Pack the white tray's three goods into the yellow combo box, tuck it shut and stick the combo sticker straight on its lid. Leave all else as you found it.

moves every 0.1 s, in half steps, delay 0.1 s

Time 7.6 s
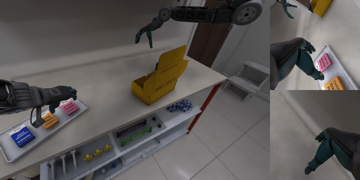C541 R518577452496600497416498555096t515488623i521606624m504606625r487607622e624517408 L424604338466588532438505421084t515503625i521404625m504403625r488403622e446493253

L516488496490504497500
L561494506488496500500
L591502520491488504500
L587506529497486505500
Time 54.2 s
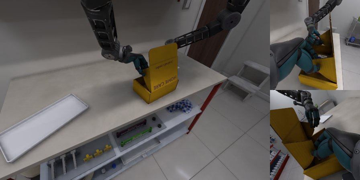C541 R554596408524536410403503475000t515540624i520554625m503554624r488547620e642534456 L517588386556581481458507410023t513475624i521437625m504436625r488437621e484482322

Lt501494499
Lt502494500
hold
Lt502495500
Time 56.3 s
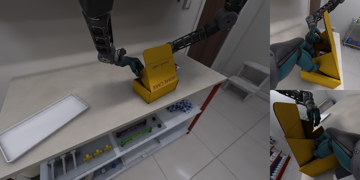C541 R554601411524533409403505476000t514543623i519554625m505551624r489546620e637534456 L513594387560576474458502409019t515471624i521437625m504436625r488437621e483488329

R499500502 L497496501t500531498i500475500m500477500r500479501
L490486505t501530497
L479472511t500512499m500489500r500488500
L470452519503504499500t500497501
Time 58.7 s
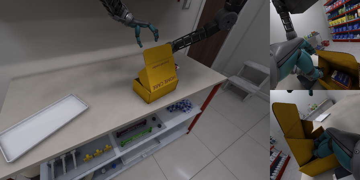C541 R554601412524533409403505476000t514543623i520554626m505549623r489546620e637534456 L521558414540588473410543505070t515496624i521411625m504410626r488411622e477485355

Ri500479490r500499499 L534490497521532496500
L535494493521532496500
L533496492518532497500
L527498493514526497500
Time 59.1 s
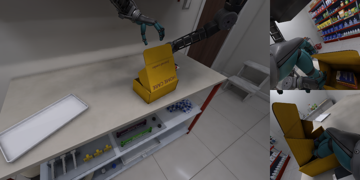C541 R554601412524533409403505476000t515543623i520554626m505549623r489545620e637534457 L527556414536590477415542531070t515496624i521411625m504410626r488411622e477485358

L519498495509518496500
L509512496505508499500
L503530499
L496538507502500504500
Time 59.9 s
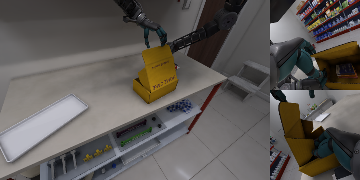C541 R554601412524534409403505476000t514543623i520554626m505549623r489545620e637534456 L529564416529594483419534548071t515496624i521411625m504408625r488411622e478488363

L495544509513500524500m500504500
L500542500512500523500r500497500
L501536498513500522500m500504501e498496499
L503492495511502516500
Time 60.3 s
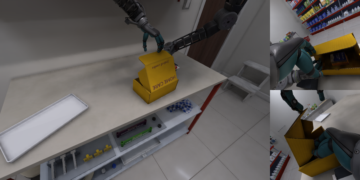C541 R554601412524534409403505476000t514543623i520554626m505549623r489545620e637534456 L527572419514599492415516550070t515496624i521411625m504410625r488411622e479488364

L509438489507506511500
L517424483507512509500m501502500
L528442477508516510500m501501500r500501500
L535460472508520510500m500499500
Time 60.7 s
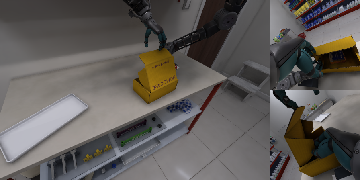C541 R554601412524533409403505476000t515543623i520554626m505549623r489545620e637534456 L529564418505600498416505554069t515496624i521411625m504412626r488410622e476483361

L535464472508520510500
L537478469508522510500
L538492467510524511500m500499500
L542504465512524512500
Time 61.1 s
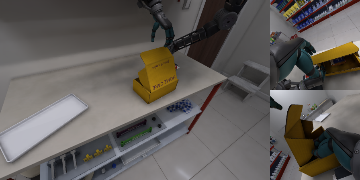C541 R554601412524533409403505476000t515543623i520554626m505549623r489545620e637534456 L536557412497600504425495566069t515496624i521411625m504412626r488410622e475480360

L544508466512524512500
L540532468510522511500
Rt504519492 L533560473508520510500e513530524
L516572489e514530523
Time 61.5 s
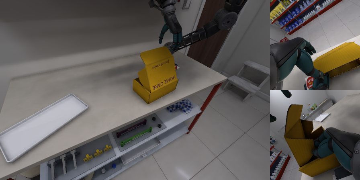C541 R554601412524533409403505476000t515543623i520554626m505549623r489545620e637534456 L544560406490599513438484577070t515496624i521411625m504411626r488410622e476482362

L498568508501504503500
L489560514493500496500
L494558506486500489500
Ri499478489 L501552498487500490500
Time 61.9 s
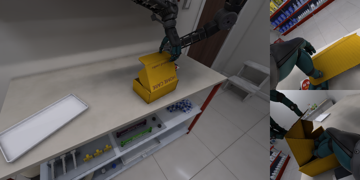C541 R554601412524534409403505476000t515543623i520554626m505549623r489545620e637534456 L546574405489598514442482580070t515496624i521411625m504411626r488410622e479488367

L507546488
L512540479507500504500t501500500
L515538474516500512500
L514524480514500511500
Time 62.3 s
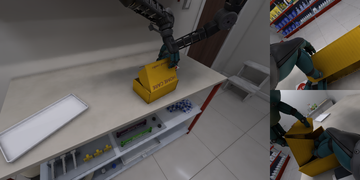C541 R554601412524534409403505476000t515543623i521554626m505549623r489545620e637534456 L547583404492599511442486580071t514497624i521411625m504411626r488410622e481493367

Lt501497501
Lt501495501
L500502500
Lt501494501
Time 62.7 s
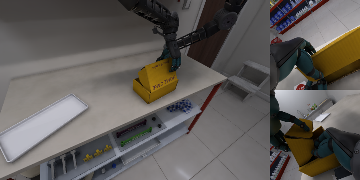C541 R554601412524533409403505476000t515543623i521554626m505549623r489545620e637534456 L548586402487598518443478579073t515499624i521411625m504411626r488410622e482494366

L504510493507500504500
L507516488516500512500t500494500
L508514486516500512500t500497500i500501500m500501500r500506500
Lt500490500i500504500m500502499
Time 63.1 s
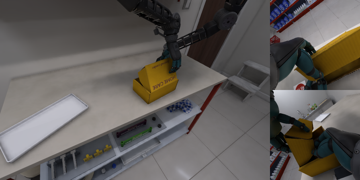C541 R554601412524534409403505476000t515543623i521554626m505549623r489545620e637534456 L549588401483596523444471578074t515499624i521411625m504410626r488410622e482495365

Li500503500m500502500
Lr500501500
Rt503516493i498481491
R499500502t501507498i499492497m500499500
R498498503t500499500i500501500m500501500r500501500
R495494509t500497500i499503500m500503500r500503500
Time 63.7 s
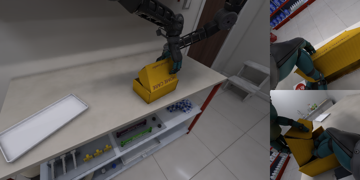C541 R554601412524533409403505476000t515542624i522554626m505549623r489545620e637534456 L549588400481594526445467577076t515502624i521411625m504410625r488414622e483496364

R490486517t500496500i500504500m500505500r500505500
R494480534t500491500i500507499m500510501r500513501
R504476547i500507499m500509502r499512501
R519478558i499504500m499507502r499510501 L496508502495500497500
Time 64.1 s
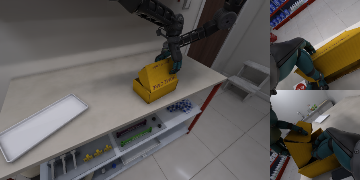C541 R552599415524534409403504476005t515537624i522559626m505555623r489552620e637534458 L549588400481594526445467577076t515502624i521411625m504410625r488414622e483496364

R530482560i499501500r499505501 L493512508489500491500
R536486557i500499500r500503501 L489518514479500485500e502498527
R538488546m500501500 L487522518472500481500
R527492528r500501500 L487524518472500481500
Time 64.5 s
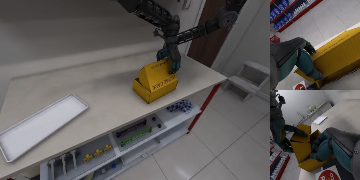C541 R557595427524534409403505476015t515532624i521563625m504561625r488562621e643533464 L548590402486597520444476579076t515502624i521411625m504410625r488414622e483495366

R513498510 L490520513475500483500t501488501r500501500
L494518510480500486500
L494518510482498487500
L495520509480498486500
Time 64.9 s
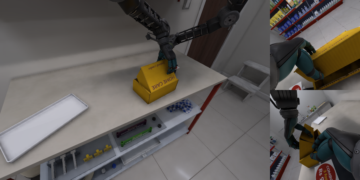C541 R560594431524533409403505476016t515531624i521563625m504562625r488563621e646532466 L546593405498600502442497581076t515501624i521411625m504410625r488414622e485497372

L495520509480500486500
L496520507482500487500
L496520507482500487500
L496522507479500485500
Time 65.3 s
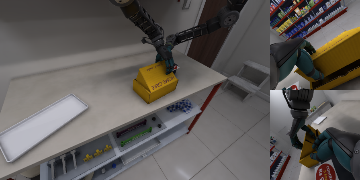C541 R560594431524533409403505476016t515531624i521563625m504562625r488563621e645532466 L545597406508599490442513581076t515501624i521411625m504410625r488414622e488501376

L495524509479500485500
L497520505482500487500
L501514503489498491500
L502506501494498494500
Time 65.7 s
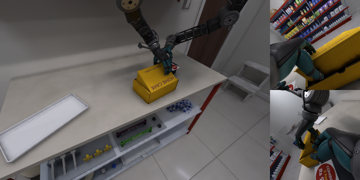C541 R560594431524533409403505476016t515531624i521563625m504562625r488563621e645532466 L544601407517596476445530578075t515500624i521410625m504409625r488414622e494505381

hold
R503500499 L503504499498500499500
hold
hold
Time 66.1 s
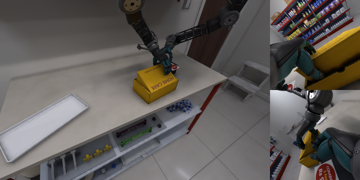C541 R560594431524533409403505476016t515531624i521563625m504562625r488563621e645532466 L544601407520594474445533577074t515499624i521410625m504410625r488414622e495506382

L503502499507500504500t501492501
L503500502514500511500t500497500i500501500m500501500r500501500
L502500504520500514500t500501500i500499500m500499500r500499500
L501500505521500515500
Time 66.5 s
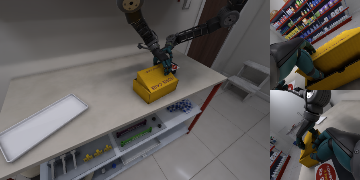C541 R560594431524533409403505476016t515531624i521563625m504562625r488563621e646532466 L544601408516596478444528578074t516499624i521410625m504409625r488414622e494505381

L501502505525500517500m500501500
L500502504526498518500
L499500506526498518500t499494501i500504501m499502501r500501500
L499500506523498516500t499490501i500506501m499503501
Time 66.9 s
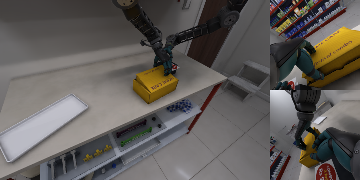C541 R560594431524533409403505476016t515531624i521563625m504562625r488563621e646532466 L543601409505600493443509581079t516502624i521409625m505406625r488412622e490502378

L499504506520500514500t500488501i500507501m499505501
L500502504515500509500t500488501i500507500
L503484499514500508500t500491500
L504466493510498506500i500499500m500505500r500495500
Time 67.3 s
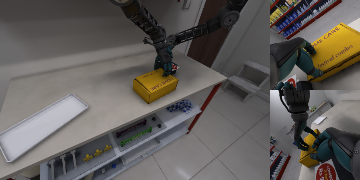C541 R560594431524533409403505476016t515531624i521563625m504562625r488563621e646532466 L543601410496600506443493582065t515491625i521415626m504407626r488413622e487500375

L514472480503500502500t500509499i500492500m500500499
L519494472495500497500
L517520480485500491500m500498500
L503538495480500486500
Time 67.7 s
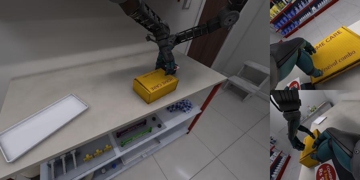C541 R560594431524533409403505476016t515531624i521563625m504562625r488563621e646532466 L545597406494599508442490581070t515495625i521410626m504410625r488409622e485498372

L499540506480500486500
L498534503484500488500
L499522502491500492500
L500508500
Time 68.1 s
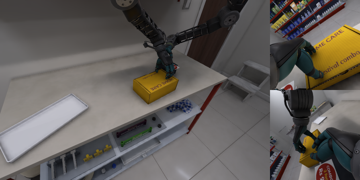C541 R560594431524533409403505476016t515531624i521563625m504562625r488563621e646532466 L546603406502600496442504581074t516498624i521409626m504409625r488408622e490503376

L499490497500500500500e492490502
L499466497503500502500t498500501
L496440502508500507500t499500500
L497434505511500509500
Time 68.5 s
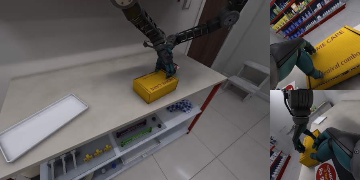C541 R560594431524533409403505476016t515531624i521563625m504562625r488563621e646532466 L546601406503600496442505581074t515498624i521409626m504409625r488408622e488501376

L498456503509500505500
L499484502503500502500
L500498500
hold
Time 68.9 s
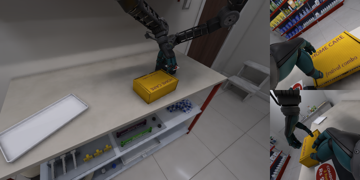C541 R560594431524533409403505476016t515531624i521563625m504562625r488563621e646532466 L545592406499600502442498581074t515498624i521409626m504409625r488408622e484496374

L500498500500498500500t500494500i500503500m500505500r500504500
R500494504502500501500 L493492503500494496500
R501488510505502503500 L485484505501488491500t500495500i500503500m500505500r500504500
R503484514508502502500 L474474508498478487500t500497500i500503500m500503500r500504500
